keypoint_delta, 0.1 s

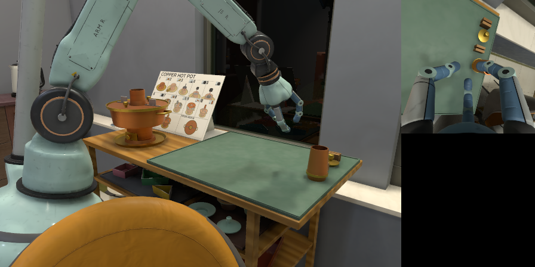R 256 219 872, 45 86 24, 59 -8 -80, 36, tips 0 -26 146, 23 13 147, -22 13 147. Base. Camera 389, 0 28 96, 100 1 0

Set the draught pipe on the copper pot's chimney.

R545506473499497507503498498i501500500m500500500 B500500500
